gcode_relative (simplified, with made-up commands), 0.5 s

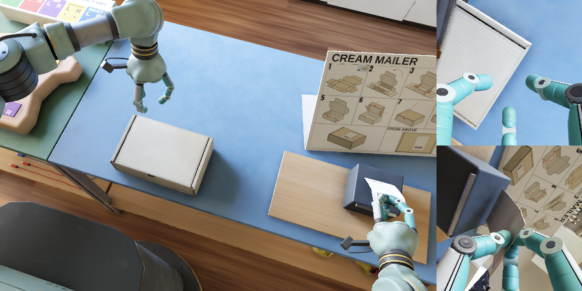R 466 -597 162, 90 -1 -43, 43 0 90, 0, tips 0 -5 144, 5 4 145, -4 5 146. L 560 26 154, -28 1 -96, 51 85 -14, 46, tips 0 31 146, 27 -16 146, -27 -16 146. Base. Camera 166 -278 921, 39 11 -92, 29 -96 1

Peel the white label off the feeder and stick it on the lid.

T1 G91 G1 X3.7 Y106.4 Z15.0 A-0.1 B7.0 C-0.4 S45.9
T2 G91 G1 X0.0 Y0.0 Z0.0 A0.0 B0.0 C0.0 S45.5
